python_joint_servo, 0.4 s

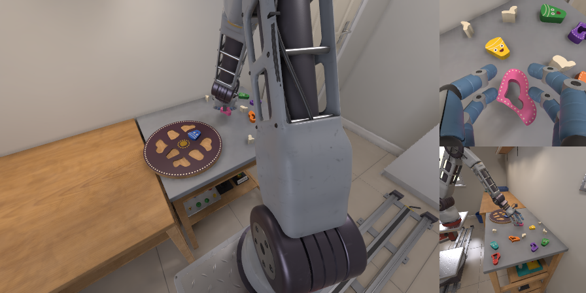R joints 18 33 119 36 -20 67, 908 -247 73, 60 -40 -69, -56 -83 0, 39, tips 18 -28 147, 18 27 147, -18 29 147, -18 -29 147. Torso joints 344. Camera 303 148 517, 60 -36 -72, -51 -86 0
arm.servo_j([0.310, 0.571, 2.073, 0.633, -0.349, 1.169])
arm.gripper.move(0.039)
arm.move_thumb(0.018, -0.028, 0.147)
arm.move_index(0.018, 0.027, 0.147)
arm.move_middle(-0.018, 0.029, 0.147)
arm.move_ring(-0.018, -0.029, 0.147)
torso.move(0.344)

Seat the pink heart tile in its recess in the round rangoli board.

arm.servo_j([0.161, 0.459, 2.274, 0.819, -0.474, 1.146])
arm.gripper.move(0.040)
arm.move_middle(-0.018, 0.024, 0.146)
arm.move_ring(-0.018, -0.024, 0.146)
